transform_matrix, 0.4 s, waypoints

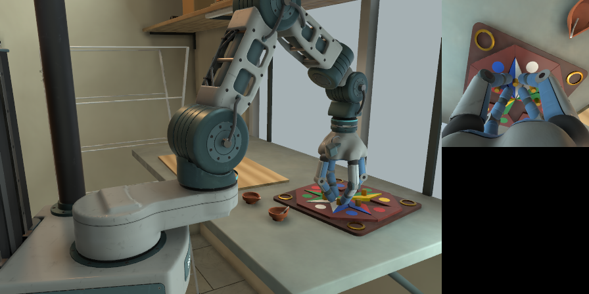R 550 224 44, 0 0 -100, -11 99 0, 24, tips 0 -22 158, 21 0 158, 0 21 158, -21 0 157. Base. Camera 175 -570 368, 10 97 -23, 99 -11 -2
matrix: -0.994 -0.110 0.005 0.550 -0.110 0.994 -0.001 0.224 -0.005 -0.002 -1.000 0.044; gripper: 0.024; thumb: 0.000 -0.022 0.158; index: 0.021 0.000 0.158; middle: 0.000 0.021 0.158; ring: -0.021 0.000 0.157
base: 0.000 0.000 0.000

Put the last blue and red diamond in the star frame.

matrix: -0.994 -0.107 0.001 0.534 -0.107 0.994 0.003 0.259 -0.001 0.003 -1.000 0.072; middle: 0.000 0.022 0.158
